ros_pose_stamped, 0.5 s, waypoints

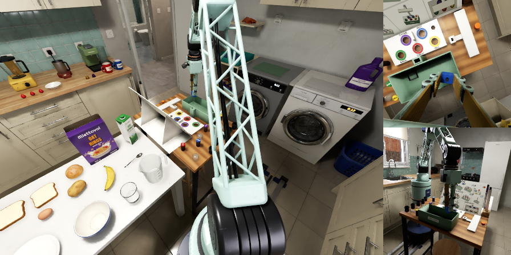R 757 -573 147, 2 -1 -100, 87 -49 3, 39. Base. Camera 39 152 729, 52 -51 -69, -70 -71 0
pose: {position: {x: 0.7572, y: -0.5728, z: 0.1474}, orientation: {x: 0.864, y: 0.503, z: 0.007, w: 0.011}}
gripper: {position: 0.0390}
base: {forward: 0.0000, left: 0.0000, turn_left: 0.000}

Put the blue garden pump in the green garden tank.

pose: {position: {x: 0.6062, y: -0.5372, z: 0.1044}, orientation: {x: 0.722, y: 0.692, z: 0.002, w: 0.001}}
gripper: {position: 0.0331}
